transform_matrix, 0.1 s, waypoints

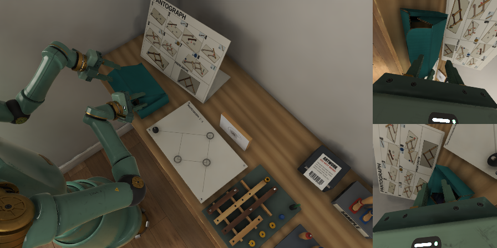R 539 -75 118, 86 -12 -50, -50 -45 -74, 33. L 542 65 182, 54 -40 -74, 68 -31 66, 54. Base. Camera 267 -565 955, 31 30 -90, 60 -79 -6
right matrix: 0.137 -0.495 0.858 0.539 -0.885 -0.450 -0.119 -0.075 0.445 -0.743 -0.500 0.118; gripper: 0.033
left matrix: 0.495 0.682 0.538 0.542 0.862 -0.306 -0.405 0.065 -0.111 0.664 -0.739 0.182; gripper: 0.054
base: 0.000 0.000 0.000

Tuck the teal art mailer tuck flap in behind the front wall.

right matrix: 0.136 -0.498 0.857 0.539 -0.887 -0.445 -0.118 -0.075 0.441 -0.744 -0.502 0.117; gripper: 0.032
left matrix: 0.454 0.741 0.495 0.527 0.872 -0.256 -0.417 0.035 -0.182 0.621 -0.762 0.176
base: 0.000 0.000 0.001
